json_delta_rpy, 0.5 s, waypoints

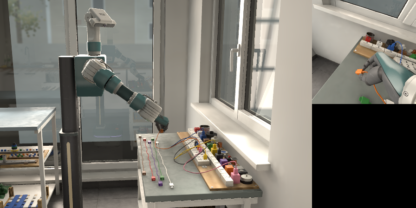R 456 170 855, 4 40 -91, 100 0 5, 4, tips 15 33 124, 16 60 125, 7 44 64, -9 41 57, -21 41 52. Base. Camera 187 -1806 1434, 11 97 -20, 99 -11 1

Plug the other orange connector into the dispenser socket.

{"arm": {"position": {"x": 0.3, "y": -93.7, "z": 65.4}, "rotation": {"roll": -3.2, "pitch": -0.1, "yaw": -0.6}, "grip": 0.00, "thumb": {"thumb_x": 1.2, "thumb_y": 14.9, "thumb_z": -4.5}, "index": {"index_x": 2.1, "index_y": -13.3, "index_z": -4.8}, "middle": {"middle_x": 0.0, "middle_y": 1.0, "middle_z": -1.3}, "ring": {"ring_x": -1.0, "ring_y": 1.9, "ring_z": -1.5}, "little": {"little_x": 0.0, "little_y": 1.1, "little_z": -1.1}}}
